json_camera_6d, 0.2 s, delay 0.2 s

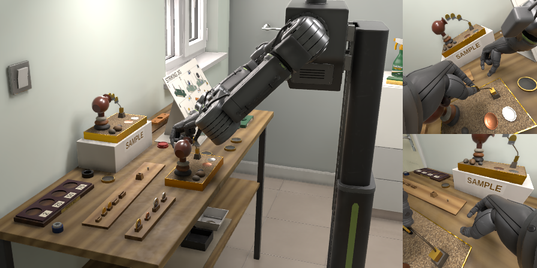R -80 43 1844, -9 95 -29, -99 -5 14, 14, tips 13 20 104, 13 58 105, 5 36 62, -8 34 55, -18 33 50. L -26 14 1757, 0 84 55, 97 14 -21, 0, tips 13 -33 104, 14 -43 105, 6 -38 52, -9 -36 47, -18 -36 43. Base. Camera 721, 0 -94 -34
{"right": {"position": [-0.080, 0.043, 1.844], "rotation": [-0.120, -0.303, -0.945, -0.988, -0.052, 0.143], "gripper": 0.014, "thumb": [0.013, 0.020, 0.104], "index": [0.013, 0.058, 0.105], "middle": [0.005, 0.036, 0.062], "ring": [-0.008, 0.034, 0.055], "little": [-0.018, 0.033, 0.050]}, "left": {"position": [-0.026, 0.014, 1.757], "rotation": [0.249, -0.529, 0.811, 0.968, 0.135, -0.209], "gripper": 0.000, "thumb": [0.013, -0.033, 0.104], "index": [0.014, -0.043, 0.105], "middle": [0.006, -0.038, 0.052], "ring": [-0.009, -0.036, 0.047], "little": [-0.018, -0.036, 0.043]}, "base": [0.000, 0.000, 0.000]}

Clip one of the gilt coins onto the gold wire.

{"right": {"position": [-0.080, 0.043, 1.844], "rotation": [-0.121, -0.302, -0.946, -0.988, -0.051, 0.143], "gripper": 0.014, "thumb": [0.013, 0.020, 0.104], "index": [0.013, 0.058, 0.105], "middle": [0.005, 0.036, 0.062], "ring": [-0.008, 0.034, 0.055], "little": [-0.018, 0.033, 0.049]}, "left": {"position": [-0.026, 0.018, 1.759], "rotation": [0.249, -0.528, 0.812, 0.969, 0.135, -0.209], "gripper": 0.000, "thumb": [0.016, -0.047, 0.098], "index": [0.017, -0.028, 0.098], "middle": [0.006, -0.038, 0.052], "ring": [-0.009, -0.036, 0.046], "little": [-0.018, -0.036, 0.043]}, "base": [0.000, 0.000, 0.000]}
